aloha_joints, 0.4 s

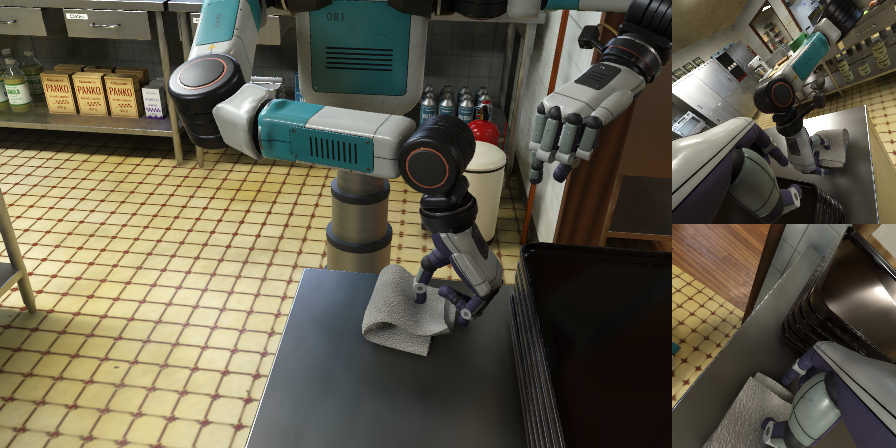R joints 75 -1 -82 73 -108 77 169, 481 160 827, -5 -37 -93, 11 92 -37, 27, tips 15 16 122, 15 78 123, 6 36 87, -9 31 78, -19 32 71. L joints 86 90 -78 125 106 -48 -20, 430 268 1002, 11 -13 -98, -64 75 -17, 11, tips 15 -26 122, 15 -69 123, 6 -37 87, -9 -32 78, -18 -32 70. Torso joints 360. Camera 1120 108 1321, -85 -12 -51, -14 99 0
[1.505, 1.566, -1.364, 2.182, 1.849, -0.830, -0.343, 0.12, 0.015, -0.026, 0.122, 0.015, -0.069, 0.123, 0.006, -0.037, 0.087, -0.009, -0.032, 0.078, -0.018, -0.032, 0.070, 1.317, -0.011, -1.440, 1.282, -1.881, 1.336, 2.951, 0.29, 0.015, 0.016, 0.122, 0.015, 0.078, 0.123, 0.006, 0.036, 0.087, -0.009, 0.031, 0.078, -0.019, 0.032, 0.071, 0.360]

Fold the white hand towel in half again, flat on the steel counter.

[1.504, 1.565, -1.364, 2.182, 1.847, -0.829, -0.342, 0.12, 0.014, -0.025, 0.121, 0.015, -0.069, 0.123, 0.006, -0.036, 0.087, -0.009, -0.031, 0.077, -0.017, -0.033, 0.070, 1.321, 0.002, -1.436, 1.300, -1.877, 1.343, 2.954, 0.28, 0.015, 0.016, 0.122, 0.015, 0.079, 0.123, 0.006, 0.036, 0.087, -0.009, 0.031, 0.078, -0.018, 0.033, 0.070, 0.359]
